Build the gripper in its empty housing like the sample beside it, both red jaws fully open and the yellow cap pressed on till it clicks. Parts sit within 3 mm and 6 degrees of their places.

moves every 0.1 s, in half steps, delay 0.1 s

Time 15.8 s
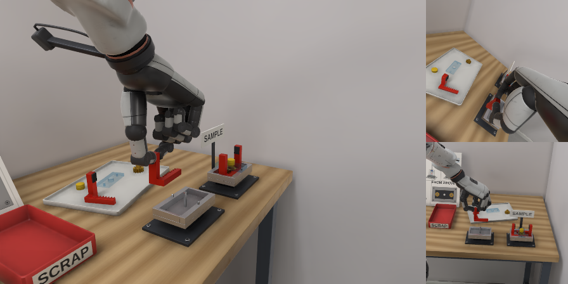C516 R477544369498600501546500589002t524549654i526580656m509564589r486560580l469559573e546439284

R529510469496514496500
R517518483496506496500
R507516491
hold
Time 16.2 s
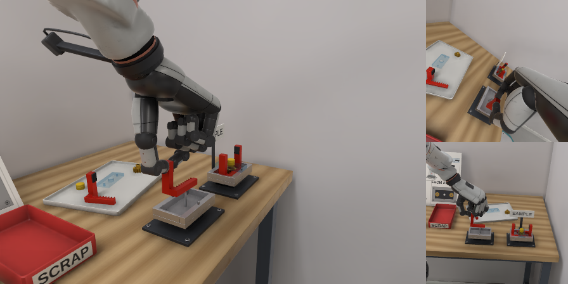C516 R481547365499600500552500585002t524549654i526580656m509564589r486560580l469559573e547439283

R502500500
hold
hold
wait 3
R502500500
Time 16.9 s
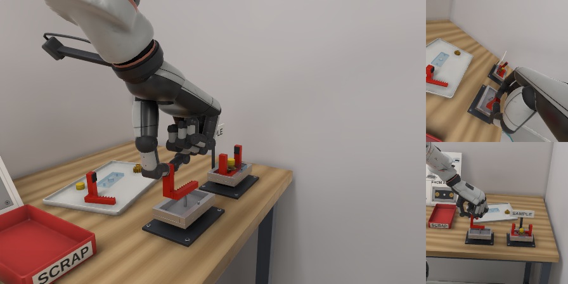C516 R482547365500600499552501586002t524549654i526580656m509564589r486560580l469559573e547439284

R502504498502502498500
R504508498
R502510498502502498500
R504510500502502498500
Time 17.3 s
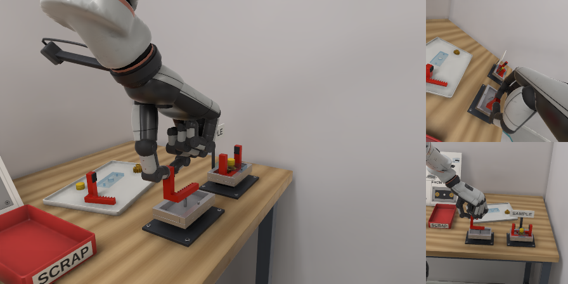C516 R482549365501600500553499585002t524549654i526580656m509564589r486560580l469559573e546439284

R502508500502502498500
R502506500
R502508498502502498500
R504508498
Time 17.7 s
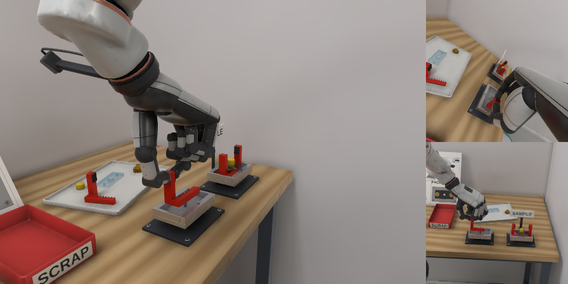C516 R482551365503600502554497584002t524549654i526580656m509564589r486560580l469559573e544440285

R502508500
R502508500
R502510500
R502508500
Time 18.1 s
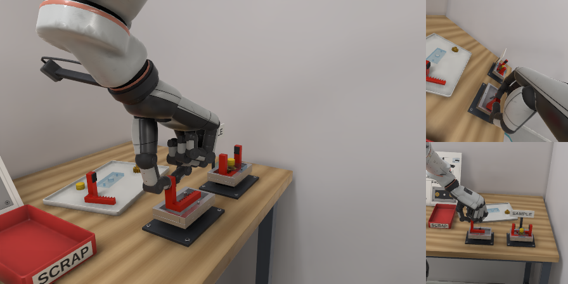C516 R482553365503600502554497584002t524549654i526580656m509564589r486560580l469559573e543440286

R502506500
R502504498
R500502498
R500500500
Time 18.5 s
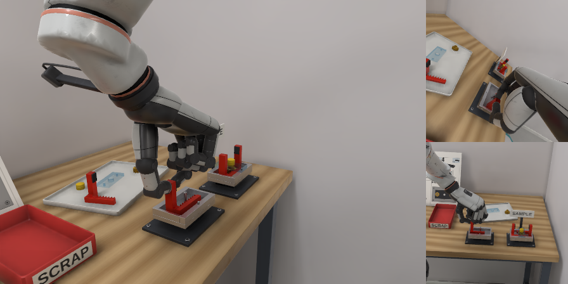C516 R482555364503600502554497584002t524549654i526580656m509564589r486560580l469559573e542440286

hold
Rt503510496r500501499
R504498498500500498500
R506498497497502494500
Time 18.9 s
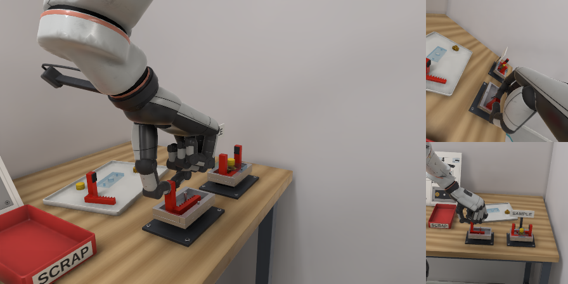C516 R482555364504600502554496584002t525549654i526580656m509564589r486561579l469559572e542440286

R504498496495502494500
R501498494498500496500
R503502494
R504508496
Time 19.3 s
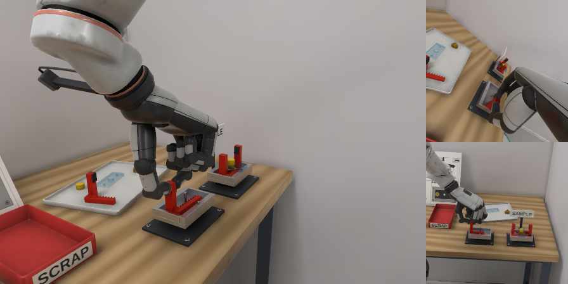C516 R483555363507600500554496584002t525549654i526580656m509564589r486561579l469559572e541441287

R502508496500500502500
hold
hold
hold
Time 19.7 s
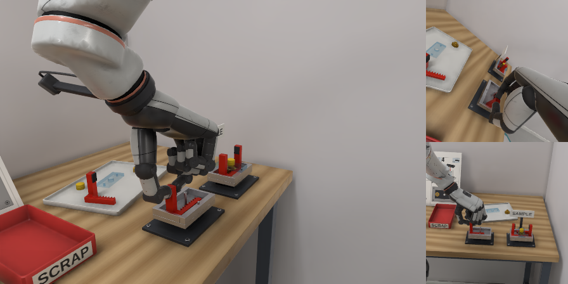C516 R483556363507600500554496584002t525549654i526580656m509564589r486561579l469559572e541441287

R502498500t501505498i501494497
Rt499500500i500499500
Rt500499500i500501500
Rt501499500i500502500
Rt501498500i500502500
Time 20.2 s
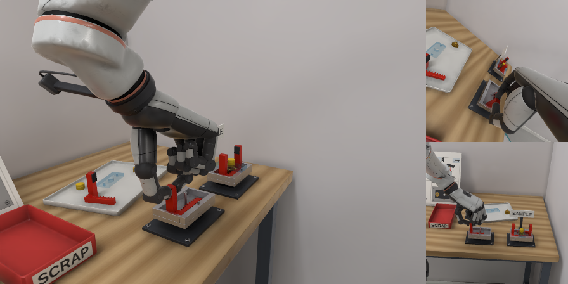C516 R483556363506600500554496584004t525548654i526582657m509564589r486561579l469559572e541441287

Rt500497500i499503500
Rt499492500i498510500m500499506r500500504l501498503
Rt500495500m500499508r500498505l501496505
Rt500498500i500505499m500500508r500497510l501498507
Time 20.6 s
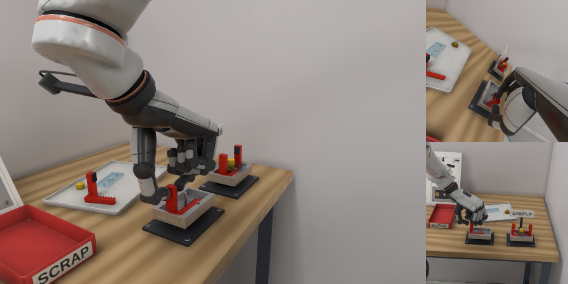C516 R483556363506600500554496584015t525541654i524591657m509563595r486560583l469557576e541441287

Rm500500508l500499504
Rm500499507r500500505l500500502
Rm500499506r500500503l501500502
Rr500500503l501500502
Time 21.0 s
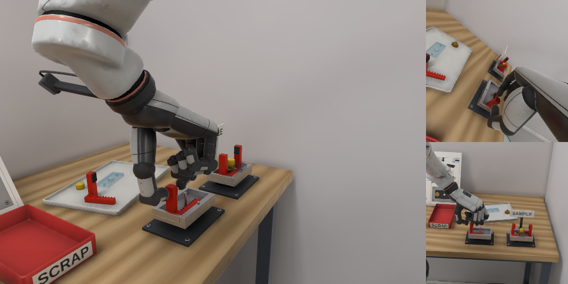C516 R483556363506600500554496584014t525542654i525592656m509562604r486558591l469556580e541441287

R502496500l501500502
Rr500499502l500500503
R502494500
R502486500
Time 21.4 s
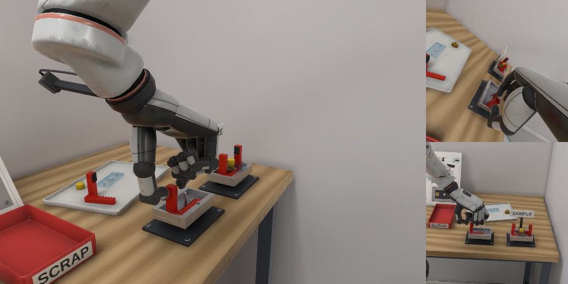C516 R483555363506600500554496584014t525542654i525592656m509562605r486557594l469556584e541441286

R502474500
R491464509500496502500
R470460525500488502500
R449466543500482502500
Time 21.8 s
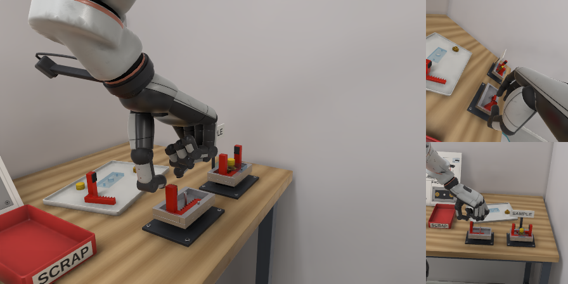C516 R479548366505600501551497586014t525542654i525592656m509562605r486557594l469556584e542440286

R435482556498478504500
R427494562498474504500
R425500565501474506500
R425504563501474508500
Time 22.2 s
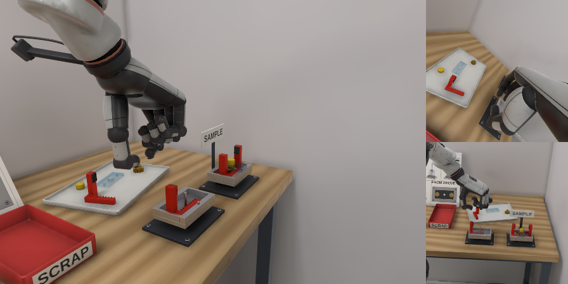C516 R464546379504600500534499594014t525542654i525592656m509562605r486557594l469556584e534444293

R429510560501476508500
R442514551501482506500
R455518538501486506500
R472520523
